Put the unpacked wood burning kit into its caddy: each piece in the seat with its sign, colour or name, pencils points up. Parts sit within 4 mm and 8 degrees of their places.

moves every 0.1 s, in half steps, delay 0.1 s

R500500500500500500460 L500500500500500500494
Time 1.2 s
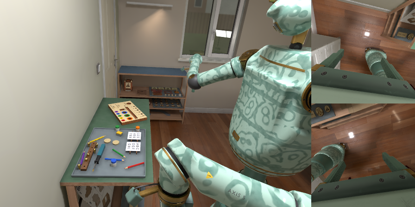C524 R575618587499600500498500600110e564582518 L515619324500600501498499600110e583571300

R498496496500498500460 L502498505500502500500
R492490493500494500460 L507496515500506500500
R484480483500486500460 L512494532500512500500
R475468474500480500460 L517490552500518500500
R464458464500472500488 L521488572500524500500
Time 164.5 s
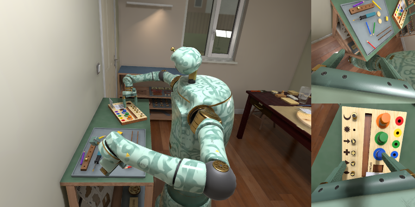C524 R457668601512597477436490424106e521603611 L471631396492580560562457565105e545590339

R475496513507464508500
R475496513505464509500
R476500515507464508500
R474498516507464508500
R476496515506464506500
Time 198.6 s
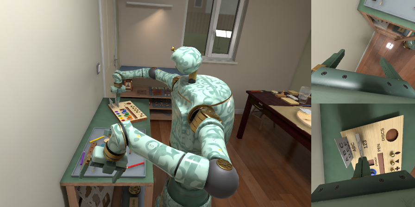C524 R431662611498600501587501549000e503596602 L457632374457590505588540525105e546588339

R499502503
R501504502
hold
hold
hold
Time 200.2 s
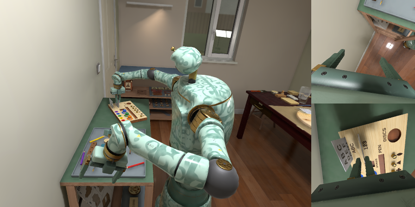C524 R430666611500600499587501549013e500597601 L457632374457590505588540525105e546588339

R502476499
R502464493
R502458480500502500519
R500472447500506500500
R502492415500510500500
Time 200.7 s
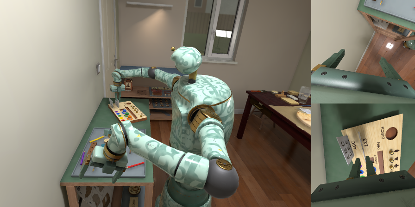C524 R430659609500600499587501549032e502594602 L457632374457590505588540525105e546588339

R502502397500510500500
R501506396500510500500
R503510395500510500500
R503512395498512501500
R502510393498510501500
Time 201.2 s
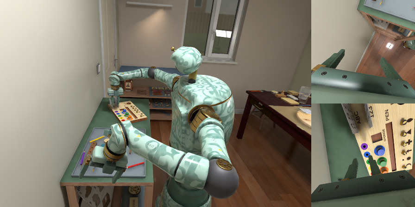C524 R431659580499600500592500539032e499595600 L457632374457590505588540525105e546588339

R501508394497510499500
R501508396497510499500
R503510395500510500500
R503510395500510500500e458502460
R501508396498510501500
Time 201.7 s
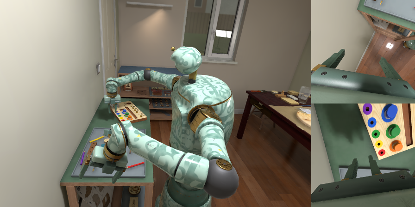C524 R431662554500600500595500531032e490597593 L457632374457590504588540525105e546588339

R501508396498510501500
R503510395500512500500
R503510395500512500500
R501508396498510501500
R501508396498510501500
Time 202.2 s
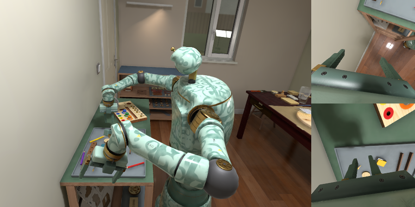C524 R431665524500600500598500520032e478599577 L457632374457590504588540525105e546589339

R504510397500510500500
R504510397501510502500
R501508396499510503500
R501508396498510501500
R502508397498510501500
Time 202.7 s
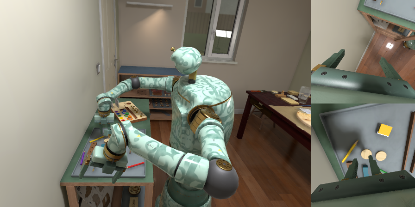C524 R431668495500600500599500511032e469602556 L457632374457590504588540525105e546589339

R503508399500510500500
R502510404500510500500
R502512421499508503500
R502514440499506503500
R500514464
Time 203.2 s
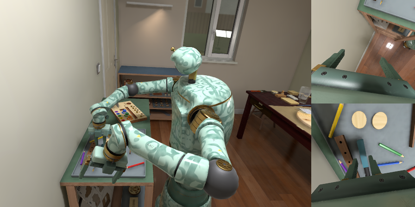C524 R432671467500600500600500501032e468606527 L457632374457590505588540525105e546589339

R500512483
R500508494 L500498500
hold
R501500502500502500500
hold
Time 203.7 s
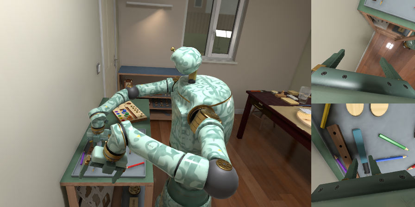C524 R432674463500600500600500500032e468607524 L457631374457590505588540525105e546589339

hold
R500498500
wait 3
R502506499
R502514499
R500520500
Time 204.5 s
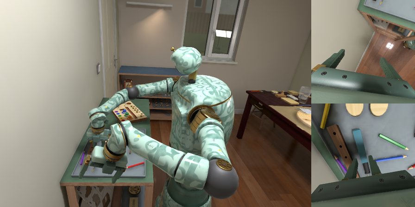C524 R432674463500600500600500499032e468607524 L457631374457590505588540525105e546588339

R500522500
R500516500
R502510499
hold
R501502502
